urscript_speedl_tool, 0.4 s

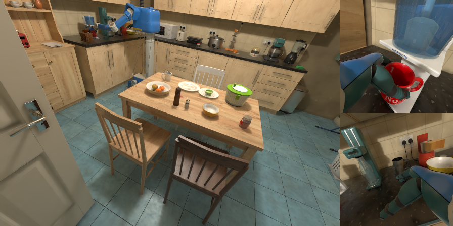R -727 354 3047, -66 56 -50, -60 0 80, 96, tips 15 -12 123, 21 106 124, 4 106 125. L -1203 424 2627, -23 62 75, 96 0 29, 75, tips 15 -2 125, 21 -91 126, 4 -94 126. Base. Camera 525, 7 58 81, 99 -12 0

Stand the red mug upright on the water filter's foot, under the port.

speedl(in_tool([0.000, 0.000, 0.000, 0.00, 0.00, 0.00]), a=5) # right
rq_move(0) # right
set_thumb([0.000, 0.000, 0.000]) # right
set_index([0.000, 0.000, 0.000]) # right
set_middle([0.000, 0.000, 0.000]) # right
speedl(in_tool([0.024, -0.047, 0.058, 0.00, 0.00, 0.00]), a=5) # left
rq_move(93) # left
set_thumb([0.000, 0.000, 0.000]) # left
set_index([0.000, 0.000, 0.000]) # left
set_middle([0.000, 0.000, 0.000]) # left
set_base([0.000, 0.000, 0.000])
